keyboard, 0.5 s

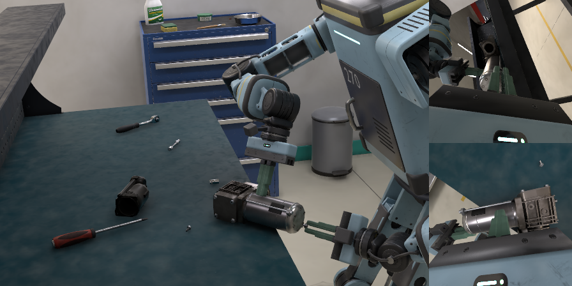R 80 612 1331, -26 90 -35, -82 -2 57, 0. L 192 696 1296, -81 -2 58, -33 83 -44, 7. Base. Camera 697, -2 34 94, 100 5 0

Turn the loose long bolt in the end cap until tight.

L> a2 f2 s1 k20 j15 z10
